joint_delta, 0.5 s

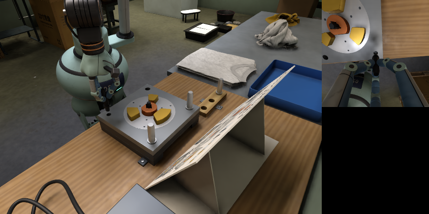R joints 26 7 133 7 34 87, 290 -146 150, 0 0 -100, -47 -88 0, 8, tips 0 -10 146, 11 6 146, -11 7 146. Torso joints 271. Base. Camera 818 -380 533, -58 52 -62, 68 73 -3

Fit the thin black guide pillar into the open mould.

R499532510508458492514t500524484i471482475m530484476
